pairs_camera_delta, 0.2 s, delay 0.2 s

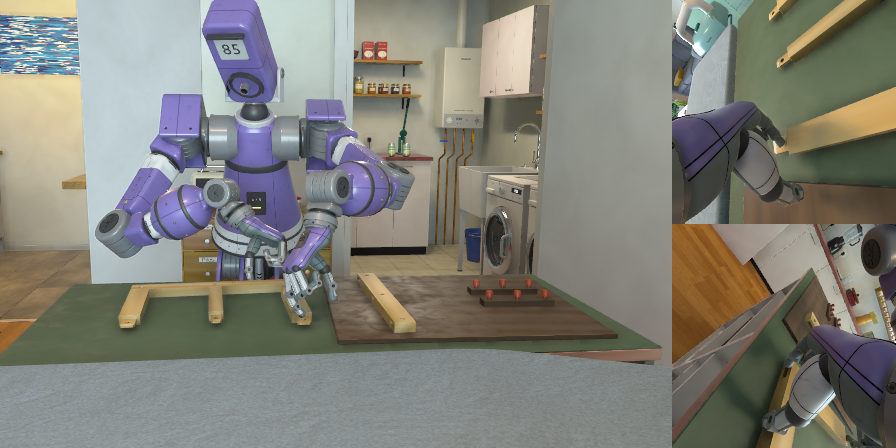R -150 119 1421, 5 97 -24, 99 -1 17, 47, tips 15 5 124, 15 89 125, 7 43 74, -10 40 66. L -37 148 1182, 35 93 7, 79 -33 52, 39, tips 15 -10 124, 15 -83 125, 6 -44 75, -10 -40 66. Base. Camera 1243, 1 -99 -17

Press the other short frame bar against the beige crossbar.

R: position x=+0 y=+1 z=-6 rotation rx=+0.0 ry=+1.2 rz=+0.2 grip=+1 thumb thumb_x=+0 thumb_y=-1 thumb_z=+0 index index_x=+0 index_y=+0 index_z=+0 middle middle_x=+0 middle_y=+0 middle_z=+0 ring ring_x=+0 ring_y=+0 ring_z=+0 | L: position x=-1 y=+7 z=+17 rotation rx=+0.5 ry=+0.2 rz=+0.0 grip=-1 thumb thumb_x=+0 thumb_y=+0 thumb_z=+0 index index_x=+0 index_y=-1 index_z=+0 middle middle_x=+0 middle_y=+0 middle_z=+0 ring ring_x=+0 ring_y=+0 ring_z=+0 | base forward=+0 left=+0 turn_left=+0.0
